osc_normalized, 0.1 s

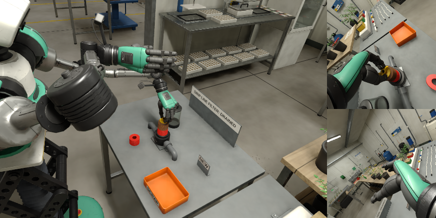R 476 -56 596, 92 36 -14, 38 -91 15, 96, tips 15 -12 123, 21 106 124, 4 106 125, -13 107 122, -28 104 102. L 578 106 168, 0 -2 -100, -34 94 -2, 21, tips 15 -28 125, 24 -63 125, 6 -65 127, -10 -40 66, -22 -39 60. Base. Camera 241 -728 910, 29 74 -61, 95 -31 8

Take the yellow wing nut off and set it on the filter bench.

[0.000, 0.000, 0.000, 0.000, 0.000, 0.000, -1.00, 0.000, 0.000, 0.000, 0.000, 0.000, 0.000, 0.000, 0.000, 0.000, 0.000, 0.000, 0.000, 0.000, 0.000, 0.000, 0.000, 0.000, 0.000, 0.000, 0.000, 0.000, 0.86, 0.003, -0.040, -0.009, -0.006, 0.018, 0.001, 0.000, 0.022, -0.006, -0.004, 0.000, -0.016, 0.003, -0.005, -0.016, 0.000, 0.000, 0.000]
